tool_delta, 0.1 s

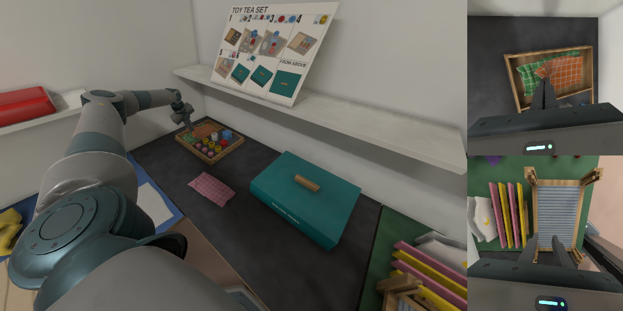R 515 397 -55, -2 100 2, -77 0 -64, 37. L -266 542 843, 14 94 30, 64 -32 70, 3. Base. Head 38 42. Camera 1379, 0 67 74, 100 0 0

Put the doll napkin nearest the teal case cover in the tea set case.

R500500500500500500500 L499480519518501502502 B500500500 E500500
